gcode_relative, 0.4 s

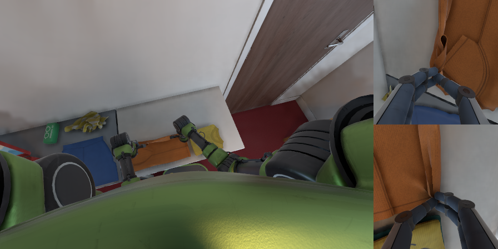R 387 -11 39, 35 5 -94, 93 13 35, 0, tips 0 -5 145, 12 6 147, -12 5 146. L 326 292 92, 41 6 -91, -90 -13 -42, 0, tips 0 4 145, 12 -4 147, -12 -4 147. Base. Camera 88 -6 988, 36 -4 -93, -12 -99 0

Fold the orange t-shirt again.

T1 G91 G1 X-1.8 Y-0.3 Z-0.9 A-0.1 B-0.7 C0.0 S0.0
T2 G91 G1 X-8.0 Y-1.3 Z-4.0 A-0.6 B2.2 C0.0 S0.0
